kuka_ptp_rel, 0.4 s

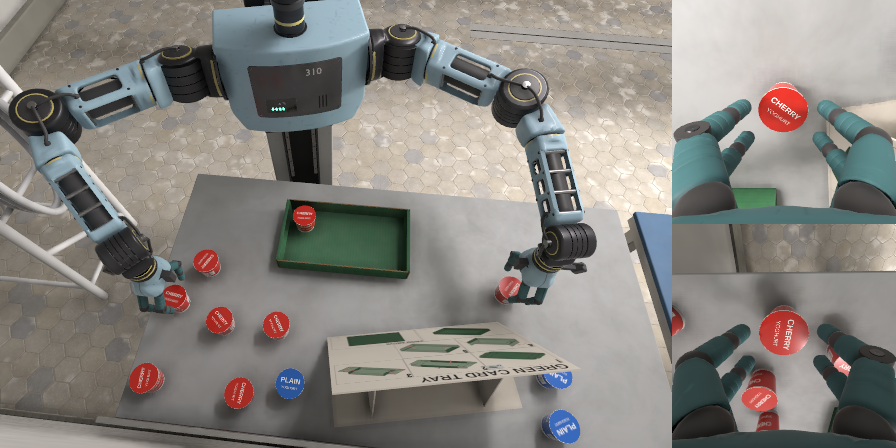R joints 102 73 -117 106 -91 74 47, 439 -361 939, 0 0 -100, -97 26 0, 63, tips 19 -40 131, 19 40 131, -19 40 131, -19 -40 131. L joints 94 55 -112 60 -78 75 -12, 548 453 938, 0 0 -100, 97 -26 0, 63, tips 19 40 131, 19 -39 131, -19 -40 131, -19 40 131. Torso joints 745. Base. Camera 799 -27 1799, -48 8 -87, 16 99 1

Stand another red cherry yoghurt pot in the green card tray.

R: PTP_REL {A1 -3.52, A2 -1.35, A3 -0.83, A4 -1.59, A5 -1.48, A6 -3.98, A7 0.30}
R: GRIP(52.4)
R: SET_thumb({thumb_x 0.0, thumb_y 5.8, thumb_z 0.0})
R: SET_index({index_x 0.0, index_y -7.8, index_z 0.0})
R: SET_middle({middle_x 0.0, middle_y -7.6, middle_z 0.0})
R: SET_ring({ring_x 0.0, ring_y 7.6, ring_z 0.0})
L: PTP_REL {A1 -3.56, A2 -1.07, A3 0.18, A4 -1.75, A5 0.28, A6 -3.06, A7 -0.65}
L: GRIP(52.4)
L: SET_thumb({thumb_x 0.0, thumb_y -6.5, thumb_z 0.0})
L: SET_index({index_x 0.0, index_y 6.9, index_z 0.1})
L: SET_middle({middle_x 0.0, middle_y 7.9, middle_z 0.1})
L: SET_ring({ring_x 0.0, ring_y -6.9, ring_z 0.0})
